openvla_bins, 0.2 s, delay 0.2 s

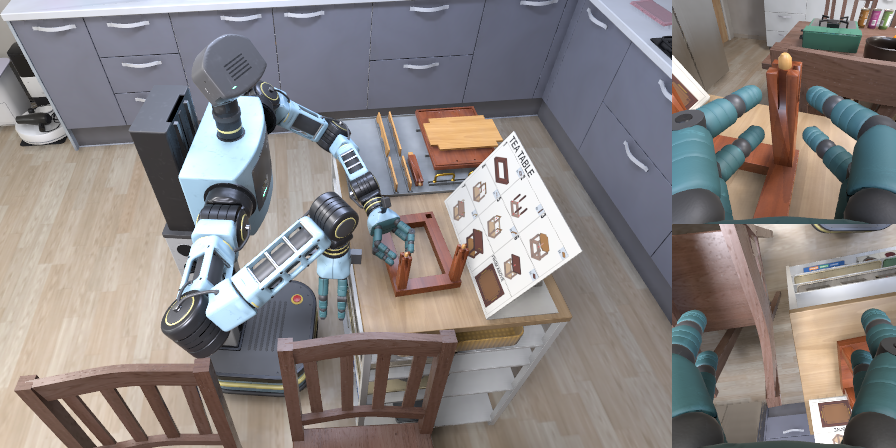R -3 132 1001, 0 66 75, 6 -75 66, 112, tips 19 -66 131, 19 66 131, -19 66 131, -19 -66 131. L 161 77 1196, 37 81 -45, -93 29 -24, 32, tips 18 24 131, 19 -24 131, -19 -24 131, -19 24 131. Base. Camera 1076, 0 -66 -75

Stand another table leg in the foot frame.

128 128 128 128 128 128 255 128 128 128 128 128 128 128 128 128 128 128 128 119 98 159 172 123 135 74 128 128 128 128 128 128 128 128 128 128 128 128 128 128 128
